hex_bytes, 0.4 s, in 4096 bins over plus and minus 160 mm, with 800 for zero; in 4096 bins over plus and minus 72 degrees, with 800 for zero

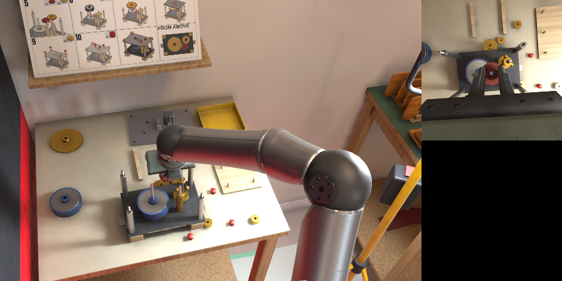R -52 908 708, -10 91 40, 97 0 25, 21. Base. Camera 1100, 5 74 67, 100 -6 0

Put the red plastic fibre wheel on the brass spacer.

6D69257E8800800800FF8800800800
